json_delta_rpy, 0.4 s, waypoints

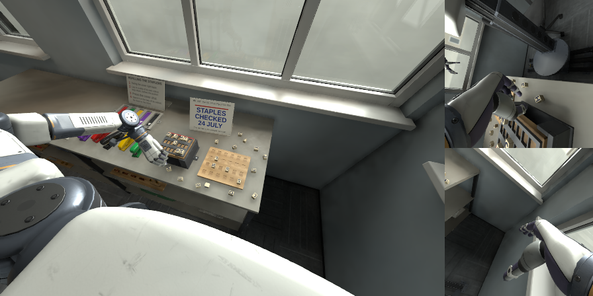R 346 -471 304, 0 0 -100, 100 0 0, 96, tips 15 -12 123, 21 106 124, 4 106 125, -13 107 122, -28 104 102. L 357 420 88, 29 -24 -93, 63 78 0, 9, tips 15 -30 124, 16 -65 125, 6 -43 74, -10 -40 66, -21 -39 60. Base. Head 22 53. Camera 118 28 676, 56 23 -80, 38 -93 0

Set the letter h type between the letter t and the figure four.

{"right": {"position": {"x": 0.6, "y": 0.2, "z": -0.1}, "rotation": {"roll": 0.0, "pitch": 0.1, "yaw": 0.0}}, "left": {"position": {"x": -3.5, "y": -0.6, "z": -36.2}, "rotation": {"roll": -1.1, "pitch": -1.8, "yaw": -5.0}, "thumb": {"thumb_x": -0.8, "thumb_y": 1.0, "thumb_z": 0.0}, "index": {"index_x": -0.1, "index_y": -0.3, "index_z": 0.0}, "middle": {"middle_x": 0.3, "middle_y": 0.0, "middle_z": -0.1}, "ring": {"ring_x": -0.1, "ring_y": 0.1, "ring_z": -0.5}, "little": {"little_x": 0.7, "little_y": -0.2, "little_z": -0.7}}, "base": {"forward": -0.1, "left": 0.0, "turn_left": 0.0}}
